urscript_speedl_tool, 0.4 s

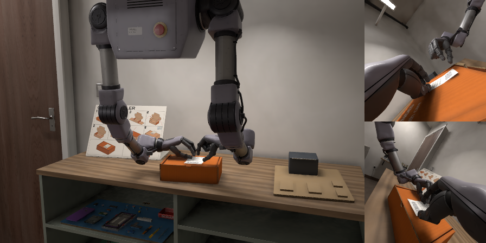R 81 383 1422, -45 82 37, -51 -57 64, 11, tips 15 28 125, 22 65 126, 5 43 74, -11 40 66, -27 37 59. L 35 408 1516, 76 64 -13, -63 77 11, 3, tips 16 -41 122, 22 -60 125, 5 -60 126, -12 -60 122, -31 -61 109. Base. Camera 498, 0 17 99, 100 1 0

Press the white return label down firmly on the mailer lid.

speedl(in_tool([0.001, 0.017, 0.005, -0.18, 0.26, -0.39]), a=5) # right
rq_move(227) # right
set_thumb([0.000, 0.000, 0.000]) # right
set_index([0.000, 0.000, 0.000]) # right
set_middle([0.000, 0.000, 0.000]) # right
set_ring([0.000, 0.000, 0.000]) # right
set_little([0.000, 0.000, 0.000]) # right
speedl(in_tool([-0.001, -0.015, -0.006, 0.00, 0.02, 0.02]), a=5) # left
rq_move(138) # left
set_thumb([0.000, 0.000, 0.000]) # left
set_index([0.000, 0.000, 0.000]) # left
set_middle([0.000, 0.000, 0.000]) # left
set_ring([0.000, 0.000, 0.000]) # left
set_little([0.000, 0.000, 0.000]) # left
set_base([0.000, 0.000, 0.000])
